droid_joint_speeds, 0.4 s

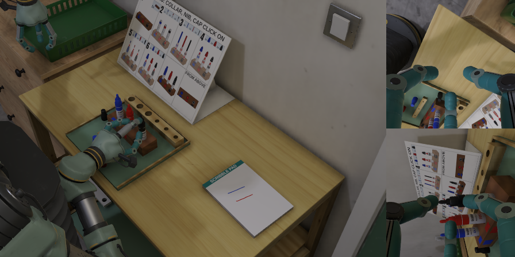R joints 22 16 -65 125 -16 -83 -68, 487 15 126, 96 24 -13, -23 45 -86, 39, tips 0 -28 146, 24 14 146, -24 14 146. L joints 96 69 -84 106 -129 125 53, 436 405 219, 0 0 -100, 51 86 0, 40, tips 0 28 147, 24 -14 146, -24 -14 147. Torso joints 361. Base. Camera -2 -765 1065, 47 51 -72, 74 -67 1

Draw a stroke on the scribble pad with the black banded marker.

[-0.01, 0.01, 0.00, 0.00, -0.02, 0.02, 0.01, 0.72, 0.000, 0.000, 0.000, 0.000, 0.000, 0.000, 0.000, 0.000, 0.000, 0.00, 0.00, 0.00, 0.00, 0.00, 0.00, 0.00, 0.72, 0.000, 0.000, 0.000, 0.000, 0.000, 0.000, 0.000, 0.000, 0.000, 0.000, 0.000, 0.000, 0.000]
